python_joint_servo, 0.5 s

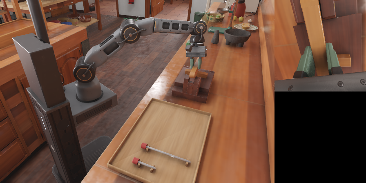R joints 37 45 52 -22 86 123, 478 -406 144, -25 -28 -93, -39 91 -17, 25. Torso joints 476. Base. Camera -381 -911 643, 55 61 -57, 74 -67 -1
arm.servo_j([0.649, 0.778, 0.899, -0.388, 1.502, 2.151])
arm.gripper.move(0.025)
torso.move(0.476)
base.move(0.000, 0.000, 0.000)

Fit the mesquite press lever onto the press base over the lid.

arm.servo_j([0.665, 0.859, 0.791, -0.343, 1.595, 2.093])
arm.gripper.move(0.000)
